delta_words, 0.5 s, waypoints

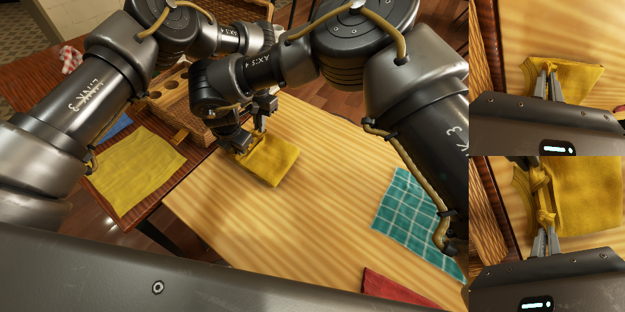R 12 504 375, 21 96 19, 78 -5 -63, 6. L 85 503 469, 12 98 -19, 76 -21 -62, 7. Base. Head 10 55. Camera 554, 0 82 57, 100 0 0

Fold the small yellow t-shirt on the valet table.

R left 1 tipaway 3 tipleft 3 open 21 L down 1 away 1 tipleft 1 open 22 B500500500
